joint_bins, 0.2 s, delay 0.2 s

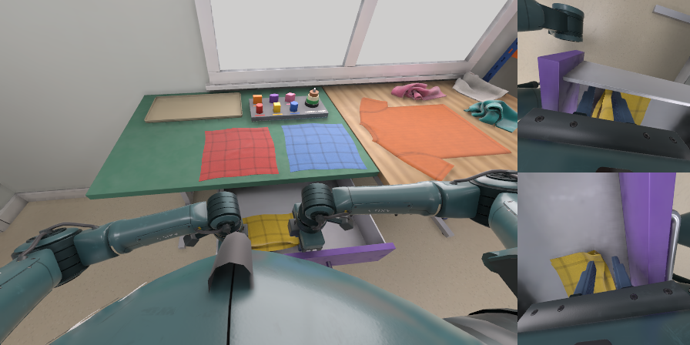R joints 57 45 -93 122 -125 80 -11, 314 -149 697, 1 0 -100, -100 -1 -1, 30. L joints 44 24 -80 112 -132 96 172, 313 44 694, 0 1 -100, 100 0 0, 30. Torso joints 319. Base. Head -6 49. Camera 107 -8 1244, 66 -7 -75, -10 -100 0

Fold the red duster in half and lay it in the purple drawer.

136 127 134 131 139 136 128 73 132 128 137 133 136 138 126 76 129 128 128 128 128 128
